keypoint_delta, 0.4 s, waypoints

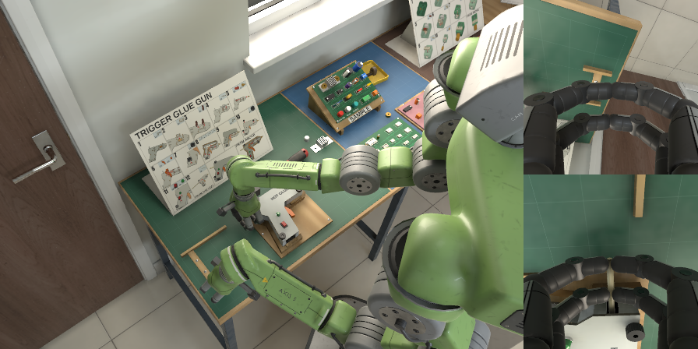R -54 1234 716, 1 100 1, -60 0 80, 1, tips 18 -9 130, 18 8 130, -18 9 131, -18 -9 131. L -115 1129 470, -27 94 21, -61 0 -79, 0, tips 19 6 128, 18 -4 128, -18 -7 128, -18 6 128. Base. Camera 2009, 0 81 58, 100 0 0

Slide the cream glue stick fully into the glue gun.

R508500506497500504503500496t500505497i500488493m500487491r500512493 L499499500500501500500501500t499503501i500498501m500499501r500501501 B500500500
